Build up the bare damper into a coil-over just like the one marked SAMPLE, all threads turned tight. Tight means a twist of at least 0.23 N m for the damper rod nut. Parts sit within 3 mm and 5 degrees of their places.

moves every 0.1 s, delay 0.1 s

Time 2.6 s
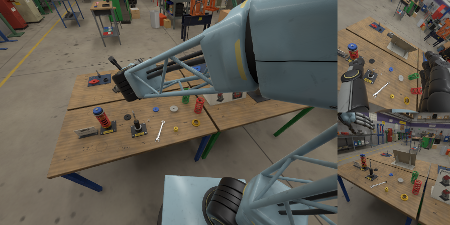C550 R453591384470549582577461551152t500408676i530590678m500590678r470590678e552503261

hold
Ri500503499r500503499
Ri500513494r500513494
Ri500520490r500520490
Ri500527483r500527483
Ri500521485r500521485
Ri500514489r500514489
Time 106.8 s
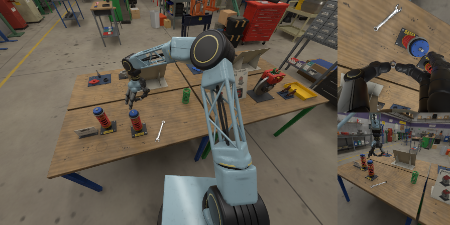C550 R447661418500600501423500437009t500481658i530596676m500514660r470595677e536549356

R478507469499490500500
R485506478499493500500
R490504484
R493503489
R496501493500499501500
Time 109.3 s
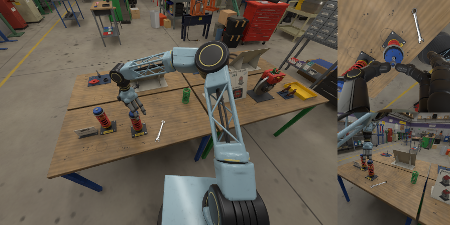C550 R436665400500600500578500437009t500481658i530595676m500514660r470595677e542562366

R501508500
R501505500
R500505500
R500505500
R501506500
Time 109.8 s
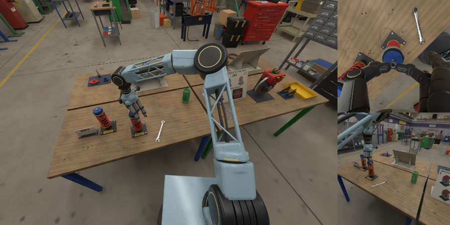C550 R436670400500600500578500437009t500481658i530595676m500514660r470595677e542564367

hold
hold
R500500500500518500500
R500500499500537500500
R499500499500545500500e490486490
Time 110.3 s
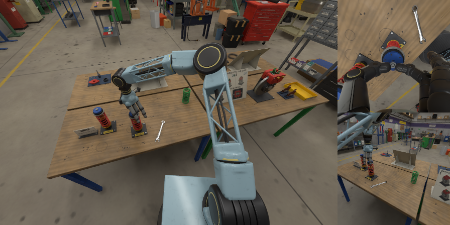C550 R436671400500600500571500430009t500481658i530595676m500514660r470595677e541564367

R499500499500545500500
R499500500500545500500
R499500500500546500500
R499500500500546500500e488488489
R499500500500546500500
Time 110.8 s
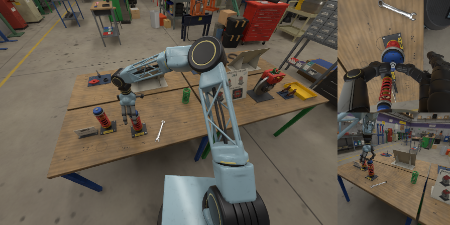C550 R436671400500600500495500400009t500481658i530595676m500513660r470595677e535556361

R499500501500546500500
R499500501500547500500
R499500501500547500500
R499500501500546500500
R499500502500546500500
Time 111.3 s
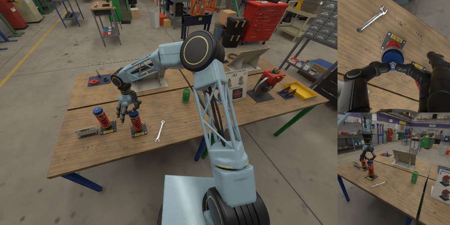C550 R435671401500600500420500440009t500481658i530595676m500513660r470595677e527549354

R499500502500546500500e487493490
R499500502500547500500
R499500502500548500500
R500500502500548500500
R500500502500548500500
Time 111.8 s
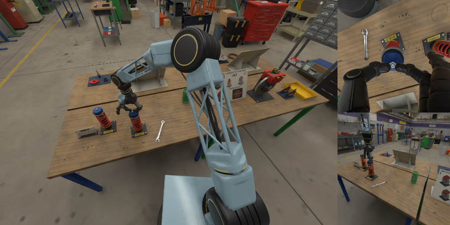C550 R435672401500600500403500523009t500480658i530595676m500513660r470595677e520544347

R500500502500548500500
R500500502500548499500
R501500502501549499500
R501500502501549500500
R501500501501548500500e488496489
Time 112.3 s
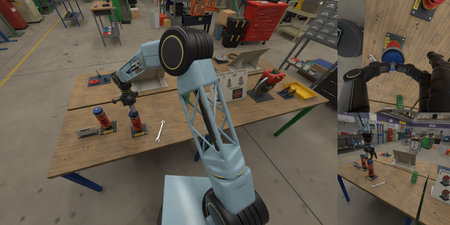C550 R436672402500600500458501591009t500480658i530595676m500513660r470595677e511541340

R501500501500548500500
R501500501500548500500
R501500501500549500500
R501500501500549499500
R501500500500548499500
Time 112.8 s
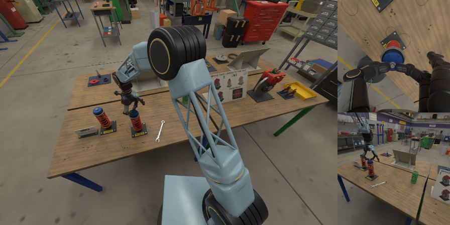C550 R437672402499600500545501589009t500480659i530595676m500512660r470595677e505538333

R501500500501548499500
R501500500501549500500
R500500500500549500500
R500500500500548500500
R500500500500548499500
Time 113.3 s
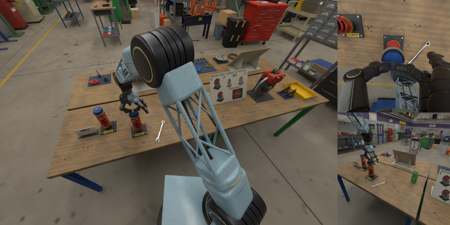C550 R437672401499600500598501519009t500480658i530595676m500513660r470595677e496538325

R500500499500549499500
R500500499500548499500
R500500500500534500500
R500500500500514500500
hold
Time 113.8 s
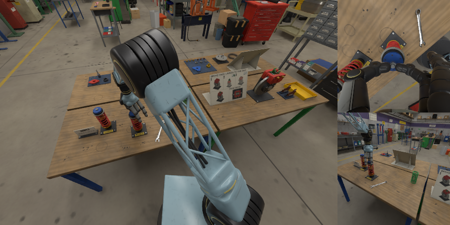C550 R437672400500600500580500441009t500481658i530595676m500513660r470595677e488539319

hold
Rt500504498m500496498
R501500500500497500500t500501500m500499500
R501500500500493500500t500499500m500501500
R501500500500488500500
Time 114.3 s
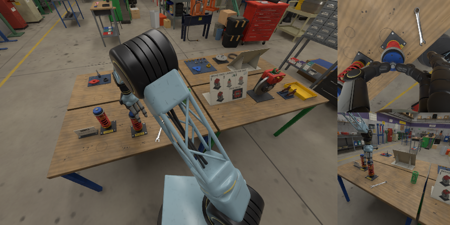C550 R437672400500600500581500441010t500481659i530595676m500513661r470595677e488539318

R501500501500477500500t500498500m500502500e510498509
R501500501500464500500m500502500
R501500501500456500500t500496500m500504500
R500500501500453500500t500494500i500514492m500507500r500515492
R500500501500452500500t500496499i500517491r500522487
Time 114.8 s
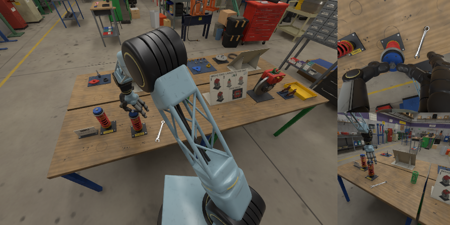C550 R437672401500600500600500496016t500477659i530595676m500517661r470595676e493538323

R500500501500451501500t500499499i500517490r500522486
R500500501499451501500t500501499i500515490r500514490
R500500501499452500500i500513490r500509493
R500501501500452500500t500501500r500505495
R499500501500452500500i500505496m500500499r500503497
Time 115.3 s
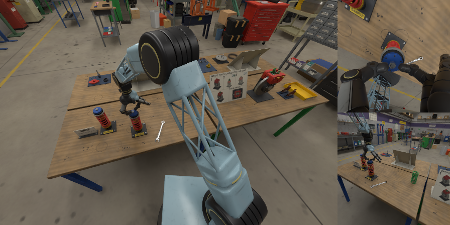C550 R437672401500600500565500576023t500475657i530621660m500522661r470622660e501538330

R500500500500452501500r500503497
R499500500500452501500i500501499e519504516
R499500500500452500500
R499500500500452500500r500505496
R499500499499451500500
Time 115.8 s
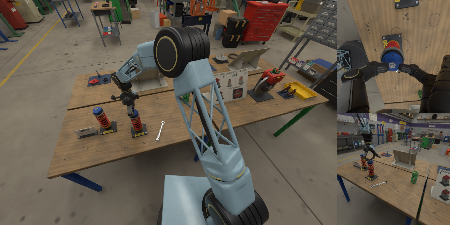C550 R436672402500600501480499598023t500476657i530624657m500522660r470622660e509540337

R500500499499451500500r500503497
R500500500500452500500r500500499
R499500499500452500500
R499501499500452500500
R501501499499452500500r500501500
